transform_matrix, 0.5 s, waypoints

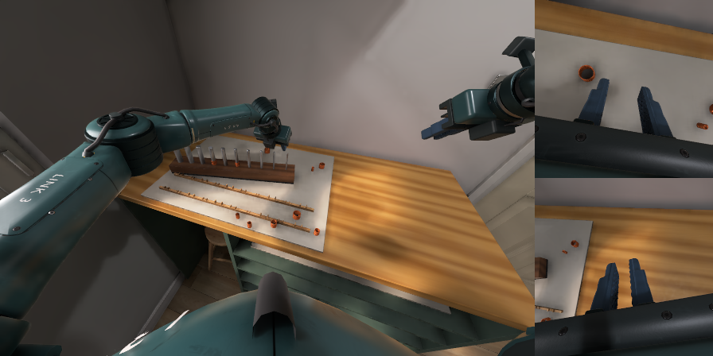R 473 -349 232, 64 0 -76, 0 -100 0, 15. L 683 -23 65, 54 -22 -81, -37 -93 0, 38. Base. Head 1 42. Camera 113 2 418, 74 2 -67, 3 -100 0
right matrix: 0.765 0.004 0.644 0.473 0.005 -1.000 0.000 -0.349 0.644 0.003 -0.765 0.232; gripper: 0.015
left matrix: 0.757 -0.368 0.541 0.683 -0.296 -0.930 -0.218 -0.023 0.583 0.005 -0.813 0.065; gripper: 0.038
base: 0.000 0.000 0.000
head: 0.026 0.733

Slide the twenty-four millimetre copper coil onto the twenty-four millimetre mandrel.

left matrix: 0.752 -0.297 0.588 0.695 -0.231 -0.955 -0.186 0.028 0.617 0.004 -0.787 0.064
head: 0.027 0.733
